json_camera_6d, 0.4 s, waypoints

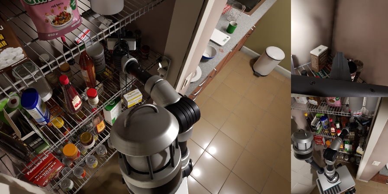R -122 -349 999, -8 -69 72, 99 -1 10, 0. Camera 1248, 8 -54 -84
{"arm": {"position": [-0.122, -0.349, 0.999], "rotation": [0.065, -0.719, -0.691, 0.995, -0.005, 0.100], "gripper": 0.000}}

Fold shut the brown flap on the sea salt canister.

{"arm": {"position": [-0.105, -0.345, 0.987], "rotation": [0.063, -0.746, -0.663, 0.995, -0.005, 0.101], "gripper": 0.000}}
